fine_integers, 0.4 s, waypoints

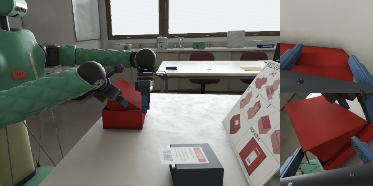R 691 -64 892, -10 80 -59, 92 -15 -36, 102. L 788 27 826, 6 -20 -98, 25 -95 21, 99. Base. Camera 1106 -775 1142, -38 88 -28, 92 39 -3
69133,-6448,89183,-18442,-13068,-5341,10240,78788,2698,82602,29078,3763,488,9912,0,0,0

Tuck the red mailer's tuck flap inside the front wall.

70534,-5200,89392,-16083,-17384,-8926,8142,78666,2671,82574,29119,3677,436,9903,2,10,5
